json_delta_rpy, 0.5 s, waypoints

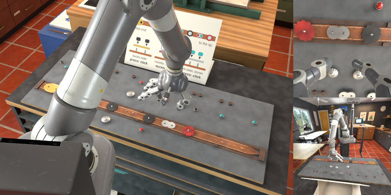R 459 -277 82, 0 0 -100, 31 95 0, 41, tips 0 -33 176, 30 125 156, 0 31 178, -30 124 157. Base. Camera -344 -231 958, 69 5 -73, 7 -100 1

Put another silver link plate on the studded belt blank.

{"arm": {"position": {"x": 130.3, "y": -19.4, "z": -6.2}, "rotation": {"roll": -0.1, "pitch": 0.0, "yaw": 0.0}, "thumb": {"thumb_x": 0.0, "thumb_y": -0.1, "thumb_z": -0.1}, "index": {"index_x": 0.0, "index_y": -0.3, "index_z": -0.1}, "ring": {"ring_x": 0.0, "ring_y": -0.2, "ring_z": 0.3}}}
